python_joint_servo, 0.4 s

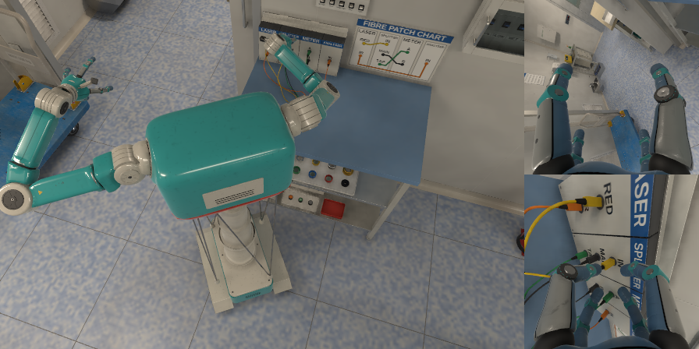R joints 35 41 -22 93 6 -88 110, 599 -439 174, 59 -48 -64, -13 -85 51, 36, tips 0 -28 122, 25 0 122, 0 22 121, -26 0 122. L joints -13 83 45 137 89 -58 92, 384 356 428, 80 -37 -47, -54 -79 -30, 126, tips 0 73 123, 73 0 123, 0 -73 123, -73 0 123. Torso joints 543. Base. Camera -652 70 1364, 47 -14 -87, -30 -95 -1
right.servo_j([0.611, 0.711, -0.376, 1.630, 0.104, -1.528, 1.923])
right.gripper.move(0.036)
right.move_thumb(0.000, -0.028, 0.122)
right.move_index(0.025, 0.000, 0.122)
right.move_middle(0.000, 0.022, 0.121)
right.move_ring(-0.026, 0.000, 0.122)
left.servo_j([-0.221, 1.449, 0.780, 2.395, 1.555, -1.005, 1.598])
left.gripper.move(0.126)
left.move_thumb(0.000, 0.073, 0.123)
left.move_index(0.073, 0.000, 0.123)
left.move_middle(0.000, -0.073, 0.123)
left.move_ring(-0.073, 0.000, 0.123)
torso.move(0.543)
base.move(0.000, 0.000, 0.000)

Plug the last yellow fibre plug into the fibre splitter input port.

right.servo_j([0.607, 0.726, -0.338, 1.968, 0.193, -1.896, 1.937])
right.gripper.move(0.063)
right.move_thumb(0.000, -0.038, 0.123)
right.move_index(0.037, 0.000, 0.123)
right.move_middle(0.000, 0.037, 0.123)
right.move_ring(-0.038, 0.000, 0.123)
left.servo_j([-0.220, 1.449, 0.781, 2.395, 1.556, -1.006, 1.598])
